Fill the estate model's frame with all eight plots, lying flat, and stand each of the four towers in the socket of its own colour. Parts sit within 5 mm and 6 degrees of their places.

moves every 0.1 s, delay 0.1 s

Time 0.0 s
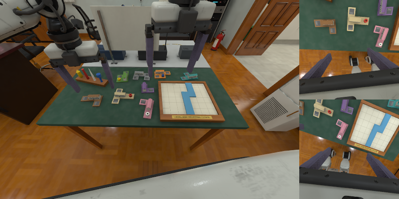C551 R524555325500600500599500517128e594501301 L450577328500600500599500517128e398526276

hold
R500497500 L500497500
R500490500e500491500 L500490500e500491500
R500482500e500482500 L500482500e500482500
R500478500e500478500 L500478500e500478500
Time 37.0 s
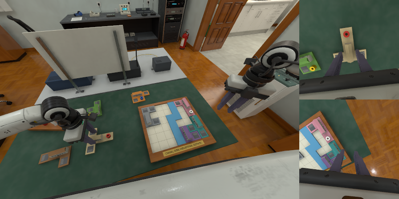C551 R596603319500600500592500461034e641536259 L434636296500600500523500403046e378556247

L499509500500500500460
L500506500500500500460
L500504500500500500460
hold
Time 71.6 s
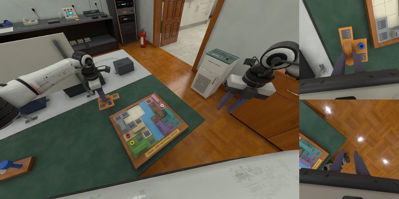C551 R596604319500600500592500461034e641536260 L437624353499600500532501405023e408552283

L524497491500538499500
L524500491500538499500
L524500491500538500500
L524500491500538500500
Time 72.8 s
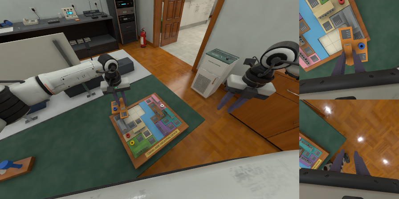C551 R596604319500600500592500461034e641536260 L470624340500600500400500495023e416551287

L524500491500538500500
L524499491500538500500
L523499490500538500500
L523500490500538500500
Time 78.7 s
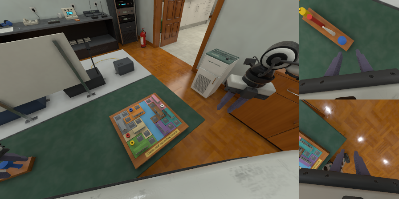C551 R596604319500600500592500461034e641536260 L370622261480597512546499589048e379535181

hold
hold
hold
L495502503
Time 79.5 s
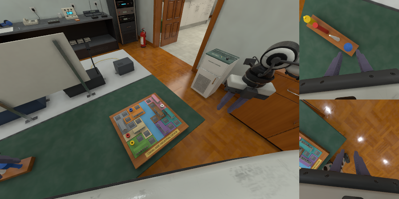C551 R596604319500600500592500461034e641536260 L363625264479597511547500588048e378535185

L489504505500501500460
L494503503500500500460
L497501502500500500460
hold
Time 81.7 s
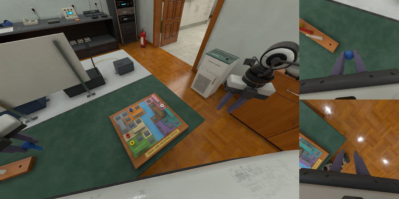C551 R596604319500600500592500461034e641536260 L389612284478597512549501587028e370538213

L553501534500501499500
L553500534500502500500e510504568
L554500534e516501567
L554499534e523501565
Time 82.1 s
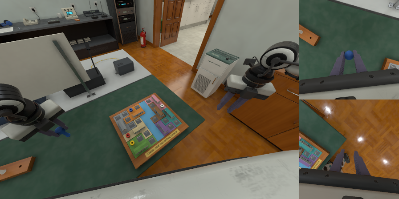C551 R596604319500600500592500461034e641536260 L413612300478597512551501586028e375541244

L553500534501501499500
L553500534501502499500
L553500534
L554500534500502499500
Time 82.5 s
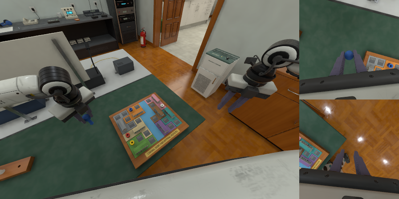C551 R596603319500600500592500461034e641536260 L439611317478597512552501586028e390541270

L554500534
L553500534501502500500
L552500534
L549501532
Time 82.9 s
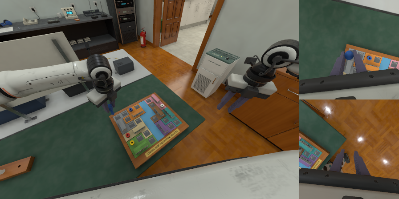C551 R596603319500600500592500461034e641536260 L463611331479597512554502584028e412542287

L539504525501502499500
L526507518
L513510510
L504512504
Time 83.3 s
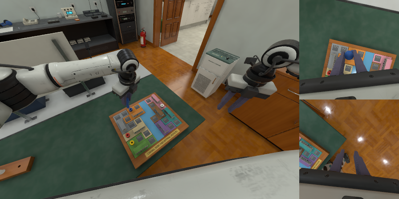C551 R596603319500600500592500461034e641536260 L476614340479597512555501584028e426544292

L500508501
hold
hold
L500500500
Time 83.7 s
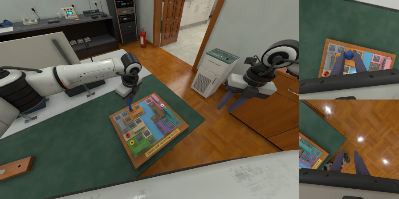C551 R596603319500600500592500461034e641536260 L476616340480597513555501584028e426545292

L500502500
L500505500
L500506500
L500505500
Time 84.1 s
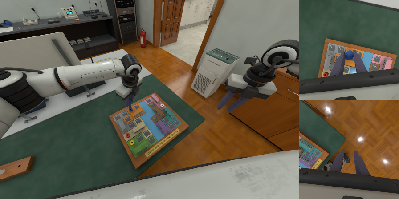C551 R596603319500600500592500461034e641536260 L476618340480597513555501584028e426546292

L500505500
L500506500
L500506500
L500506500
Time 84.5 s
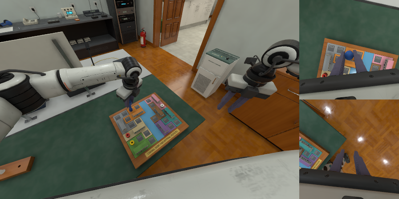C551 R596603319500600500592500461034e641536260 L476620340480597513555501584028e426547292

L500504500
hold
hold
L500501500500500500511
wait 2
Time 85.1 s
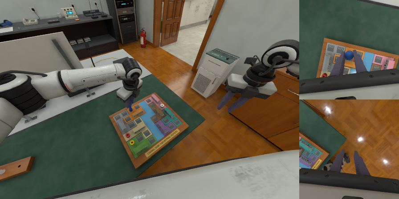C551 R596603319500600500592500461034e641536260 L476621340479597513555501584038e426547292

hold
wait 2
L500499500
L500495500
L500487500
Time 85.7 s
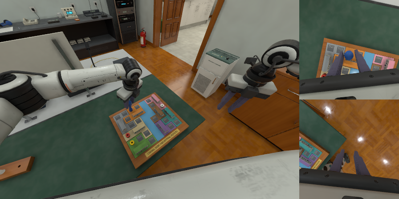C551 R596603319500600500592500461034e641536260 L476621340479597513555501584039e426547292

L500474499
L497466498
L490467493
L480475486500502501492
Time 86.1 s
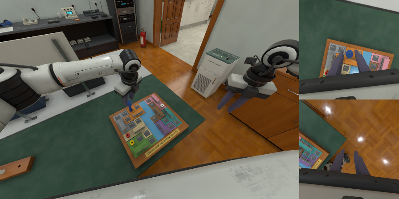C551 R596603319500600500592500461034e641536260 L474608338480597513555500583039e423540292

L466486478501503501500
L456495471501503501500
L451499467500503502500
L449501466500503502500
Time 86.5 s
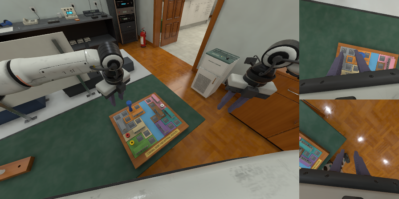C551 R596603319500600500592500461034e641536260 L457604326479596516559499580031e404538282

L449501466500503502500
L449501466500504502500
L449500466500504502500
L450500465500503501500
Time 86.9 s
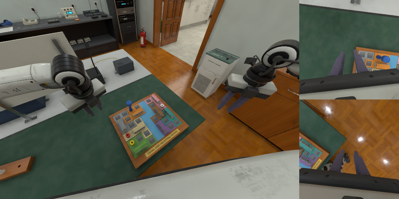C551 R596603319500600500592500461034e641536259 L437604313478596519564499577031e383538261

L450501466500503501500
L449501466500504502500
L449500466500504502500
L450500466500503502500
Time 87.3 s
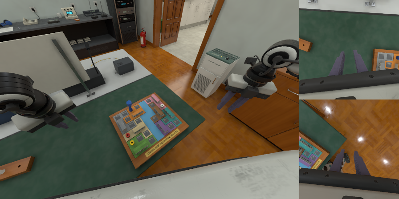C551 R596603319500600500592500461034e641536259 L414604298478595522568499573031e371538231

L450500466500503502500
L450500466501504501500
L450501466501504501500
L450505466501503502500
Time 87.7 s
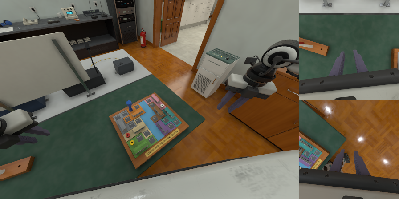C551 R596603319500600500592500461034e641536259 L392604283478594525572499569031e373537196

L449514466501503502500e523496443
L449524466501504502500e525498453
L450531467501504501500e522496464
L452534467501503501500e518495474
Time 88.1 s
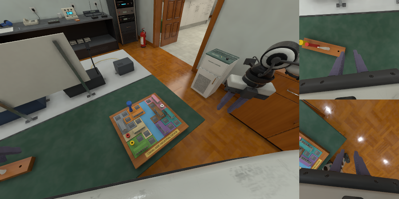C551 R596604319500600500592500461034e641536260 L370613268477593527576500565031e384536174

L456533469501503502500e513495482
L464529474501503502500e507498492
L477519484e503499496
L489509493e501501498
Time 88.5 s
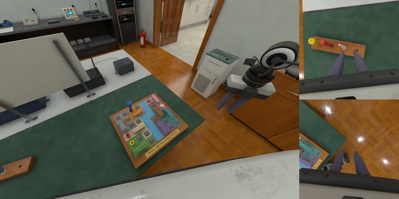C551 R596604319500600500592500461034e641536260 L352627255477593530579499561031e388535169

L496503498
hold
hold
L498502504500501500500
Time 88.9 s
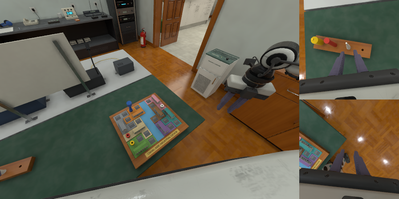C551 R596604319500600500592500461034e641536260 L350628255477593530579500561031e388535169

L494504508
L492506510
L492506511
L492505510
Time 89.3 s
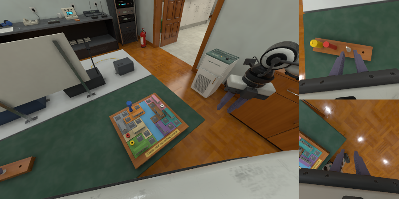C551 R596604319500600500592500461034e641536260 L347630259477593530580500561031e384536174

L494504508500500500468
L496503505
hold
hold
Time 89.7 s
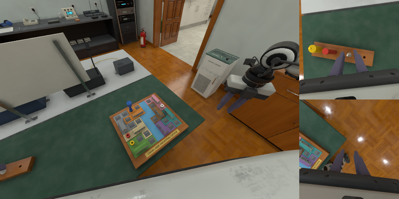C551 R596604319500600500592500461034e641536260 L345632261478593530580500561031e382536177

L500500500
hold
hold
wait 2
L500495500
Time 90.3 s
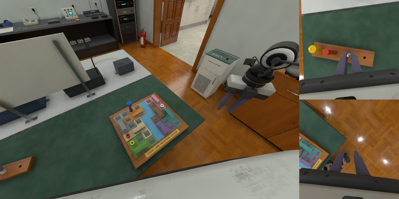C551 R596604319500600500592500461034e641536260 L345632261477593530580500561012e382536177

L500488500
L501477500e506501491
L503469502e507501490
L513474506499502500500e504499494
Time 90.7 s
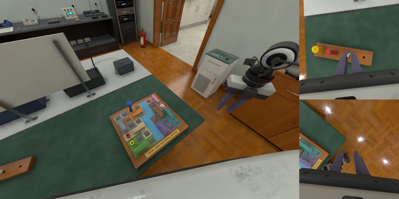C551 R596604319500600500592500461034e641536260 L346624261477593530579500561012e384536173

L524484512499504500500e500499500
L539493520500506500500e496500506
L551498526500508500500e492501511
L557500528500508500500e488501518
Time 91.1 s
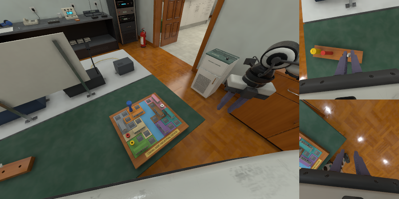C551 R596604319500600500592500461034e641536260 L362617270479593532585501553012e383536176

L559501528500508499500e485502525
L559501529500509499500e482503532
L558500529500509499500e482504540
L559500528500509499500
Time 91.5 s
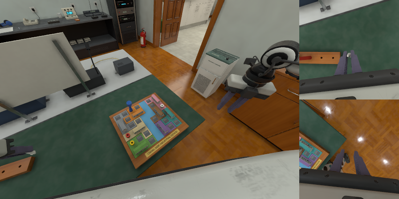C551 R596604319500600500592500461034e641536260 L385618281483593533590501544012e375537190

L559501528500509500500
L558500529500509500500
L558500529500509499500
L559500528501509499500e502503572
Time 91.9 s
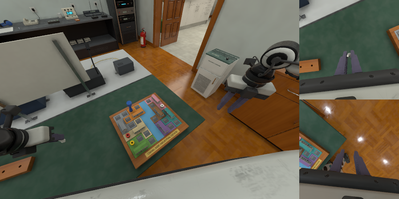C551 R596604319500600500592500461034e641536260 L411617293488593535595501531012e370540219

L559500528501509499500e510502573
L558499529500509500500
L559500528500509500500
L559500528500509499500
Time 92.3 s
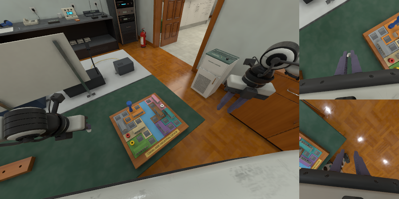C551 R596604319500600500592500461034e641536260 L437618306492593537598501518012e378542252

L559500527500510499500
L559500528501510499500
L559500528501509499500
L559499528501509499500e546499541
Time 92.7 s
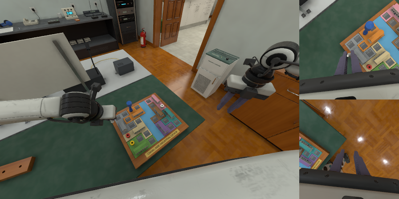C551 R596604319500600500592500461034e641536260 L467618320499593537600500503012e396545275

L559499528501509500500e547498536
L558499528500509500500e548501530
L559500528500509499500e548505524
L559500529501509499500e550503520
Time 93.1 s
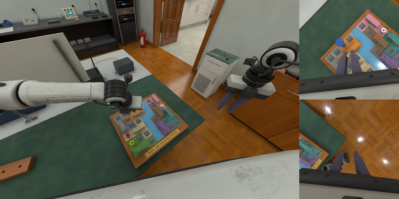C551 R596604319500600500592500461034e641536260 L493618332504593537599500489012e418545289

L558500528501509499500e551502516
L557499528501509499500e550503511
L554500527501509499500
L544503522501507499500
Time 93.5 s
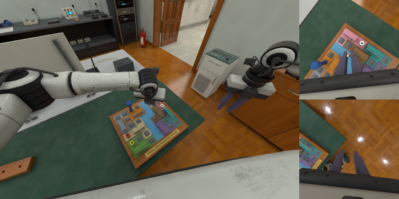C551 R596604319500600500592500461034e641536260 L518618344509593535597500476012e442546295

L531506516502505499500
L515509510502503499500
L504510505
L500508502
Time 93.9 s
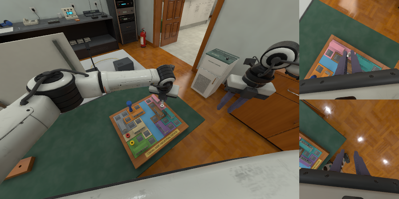C551 R596604319500600500592500461034e641536260 L527621348511593536596500472012e451548295

L499505501
hold
hold
hold
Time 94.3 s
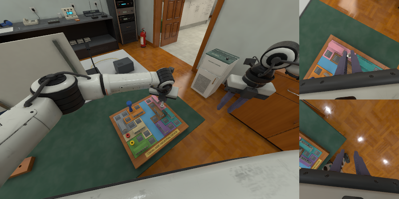C551 R596604319500600500592500461034e641536260 L527623348511592536596499472012e451549295

hold
L500502499
L499504498
L499504498
L500504499
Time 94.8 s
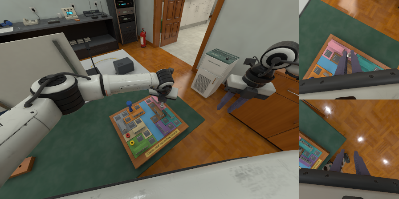C551 R596604319500600500592500461034e641536260 L527624348511592536596499472012e451550295

L500504500
L500504501
L500505500
L500505500
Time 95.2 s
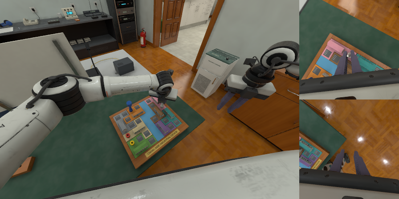C551 R596604319500600500592500461034e641536260 L527626348511593536596500472012e451551294

L500505500
L500504500
L500503500
hold
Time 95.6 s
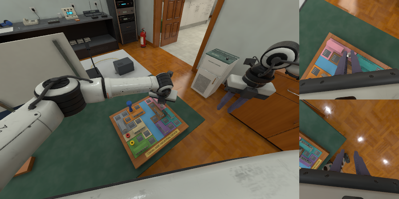C551 R596604319500600500592500461034e641536260 L527627348511592537596500472012e451551294

hold
L500501500500500500511
hold
hold
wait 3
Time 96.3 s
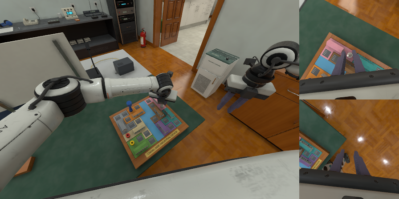C551 R596604319500600500592500461034e641536260 L527628348511592537596500472023e451551294

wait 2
L500498500
L500493500
L500482500
L500469500
L500461500
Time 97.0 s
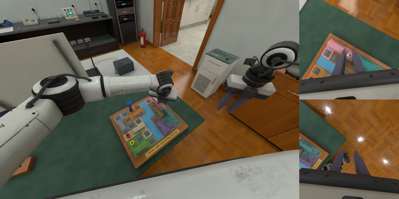C551 R596604319500600500592500461034e641536260 L527622348511592537596500472023e450547295

L500458500
L498463500499500501511
L496473498
L486484493500497500500
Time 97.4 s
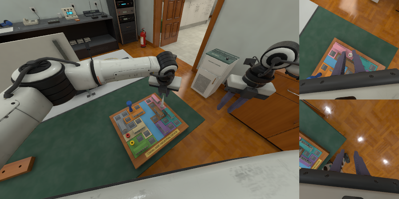C551 R596604319500600500592500461034e641536260 L526604347511593536596500472023e449539296

L471494486500493500500e472498499
L457499480499489500500e462501497
L448501474498487500500
L443501472498487500500
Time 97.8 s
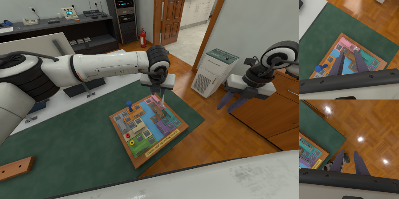C551 R596604319500600500592500461034e641536259 L512602340507593537599500484034e432538294

L442501472498487501500
L442501472498486501500
L442502471497486501500
L442502470497486501500
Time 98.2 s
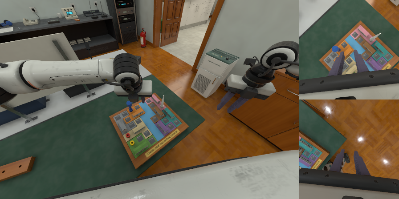C551 R596604319500600500592500461034e641536259 L486602328499593536600499504034e411537286

L442501471498486500500
L442501471498486500500
L442501471497486501500
L442501471497486500500
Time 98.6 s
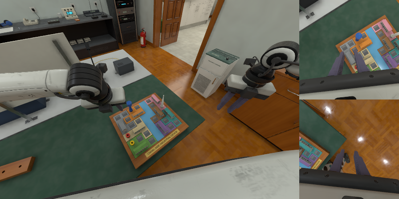C551 R596604319500600500592500461034e641536260 L458602314492594532596499527034e391537271

L442501471498486500500
L442501470498486500500
L442501470498486500500
L443501470498486500500
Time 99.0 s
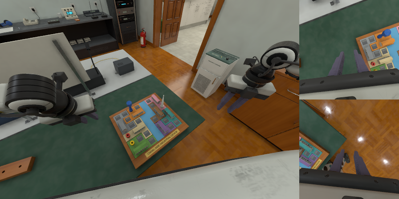C551 R596604319500600500592500461034e641536259 L432603301486595528588499547034e375538246

L443501471498486500500
L443500471498487500500
L443500471498487500500
L443501471498486500500
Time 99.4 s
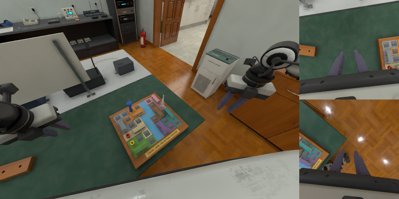C551 R596604319500600500592500461034e641536260 L407603288482596523577499564034e370538215

L443501471499486500500
L444500471499486500500e510500448
L444500471499486500500e512502456
L444506471499487500500e513502463
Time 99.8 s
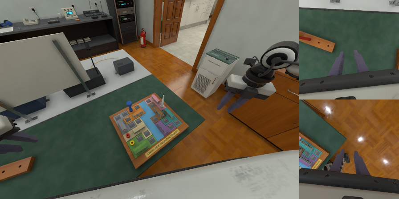C551 R596603319500600500592500461034e641536260 L382602275479596517562499579034e375537191

L444514471499487500500e512500470
L444523471499486500500e510499477
L444532471499486499500e507498485
L447536472499487499500e503499492
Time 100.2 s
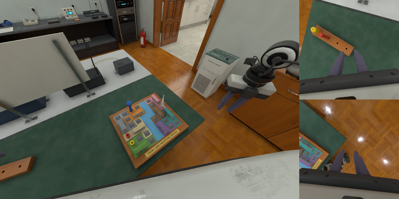C551 R596604319500600500592500461034e641536260 L360611263478597512546500589034e380537180

L451535475499488500500e500500498
L463527481500491501500e498501501
L479516489500495501500e498500502
L491508496e498500502
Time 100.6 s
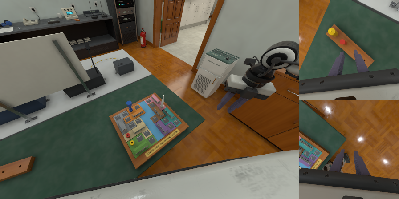C551 R596604319500600500592500461034e641536260 L340625253477597507531500595034e380537180

L497503499500499500500
hold
hold
hold
